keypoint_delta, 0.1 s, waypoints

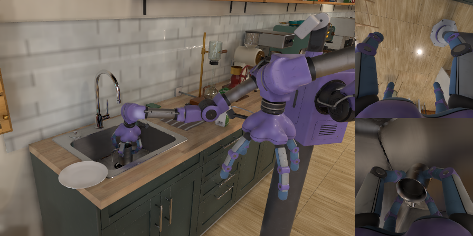R -251 800 1389, -18 95 26, -22 22 -95, 67, tips 0 -43 178, 44 0 178, 0 45 178, -44 0 178. L 258 445 688, 0 100 0, -24 0 97, 195, tips 0 110 179, 110 0 179, 0 -110 179, -110 0 179. Camera 904, 2 40 92, 100 -5 0

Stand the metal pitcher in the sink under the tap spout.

R474513495500502488500496517t500519492i470500486m500470487r530500487 L500500500500499500501500500
